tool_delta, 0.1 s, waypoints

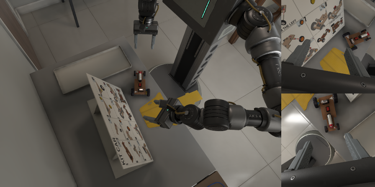R 66 819 651, 0 93 -37, -100 -1 -1, 70. L 94 797 307, -60 71 38, 54 0 84, 74. Base. Camera 1032, 5 90 43, 100 -6 0

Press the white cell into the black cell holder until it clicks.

done
